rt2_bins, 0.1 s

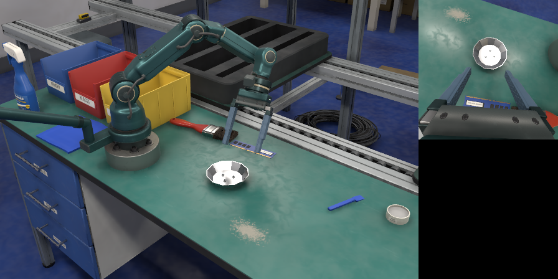R 253 159 63, 13 -57 -81, -97 -23 1, 80. Camera 924 -651 718, -60 61 -52, 73 68 -3

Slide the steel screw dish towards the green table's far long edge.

0 127 125 120 128 128 128 0
